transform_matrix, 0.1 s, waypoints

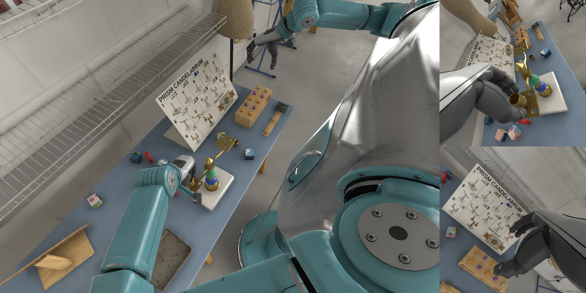R 401 -340 361, 0 0 -100, 100 0 0, 72, tips 15 3 124, 24 90 125, 6 90 125. L 394 154 254, 0 1 -100, -37 93 1, 35, tips 15 -21 125, 24 -71 125, 6 -72 125. Base. Camera 145 347 875, 31 -46 -83, -85 -52 -3
right matrix: -0.005 1.000 0.000 0.401 1.000 0.005 0.000 -0.340 0.000 0.000 -1.000 0.361; gripper: 0.072; thumb: 0.015 0.003 0.124; index: 0.024 0.090 0.125; middle: 0.006 0.090 0.125
left matrix: -0.930 -0.366 -0.004 0.394 -0.366 0.930 0.009 0.154 0.001 0.010 -1.000 0.254; gripper: 0.035; thumb: 0.015 -0.021 0.125; index: 0.024 -0.071 0.125; middle: 0.006 -0.072 0.125
base: 0.000 0.000 0.000

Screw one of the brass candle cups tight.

right matrix: -0.001 1.000 0.000 0.400 1.000 0.001 0.000 -0.339 0.000 0.000 -1.000 0.362; thumb: 0.015 0.004 0.124
left matrix: -0.619 -0.786 -0.005 0.394 -0.786 0.618 0.008 0.153 -0.003 0.009 -1.000 0.254; gripper: 0.036; index: 0.024 -0.072 0.125
